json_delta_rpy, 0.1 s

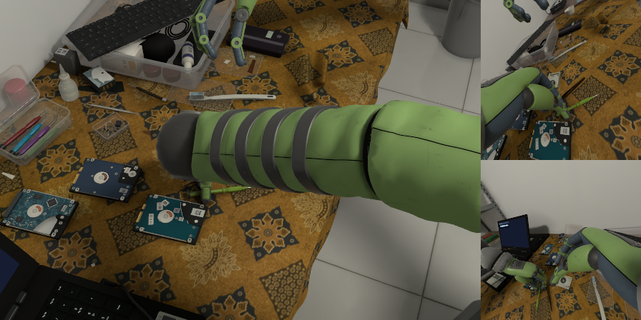R 796 -103 912, -10 76 -64, 97 21 10, 30, tips 15 19 147, 23 64 144, 6 64 144. L 776 48 759, -1 2 -100, -53 85 2, 1, tips 17 -29 146, 15 -57 144, 6 -34 82. Camera 531 489 1453, 24 -58 -78, -92 -38 0

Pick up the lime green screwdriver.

{"left": {"position": {"x": -0.2, "y": 0.0, "z": -0.6}}}
